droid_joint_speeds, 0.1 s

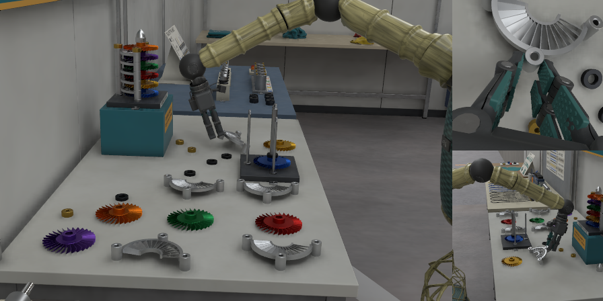R joints 119 39 28 72 -52 -81 -2, 800 -505 58, -33 -8 -94, -23 97 0, 21. Torso joints 565. Base. Camera 637 1351 579, 6 -95 -30, -100 -8 3

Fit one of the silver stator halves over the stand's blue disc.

[-0.13, -0.03, -0.01, -0.05, 0.02, 0.11, -0.02, 1.00, -0.001, 0.000, 0.000, 0.00]
